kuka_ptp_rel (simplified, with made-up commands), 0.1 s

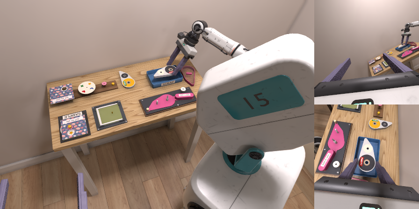R joints 88 56 -78 58 -72 84 -60, 595 -388 866, 22 42 -88, 88 -47 0, 69. L joints 10 63 67 120 -68 85 -20, 349 382 1202, 84 -53 -9, -53 -78 -33, 128. Torso joints 229. Base. Camera 89 349 1667, 39 -48 -78, -75 -67 4

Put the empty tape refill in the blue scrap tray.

R: PTP_REL {A1 -1.12, A2 0.15, A3 -0.04, A4 0.37, A5 0.01, A6 -1.11, A7 -0.26}
R: GRIP(62.6)
L: PTP_REL {A1 0.00, A2 -0.05, A3 0.04, A4 -0.03, A5 0.01, A6 0.05, A7 -0.04}
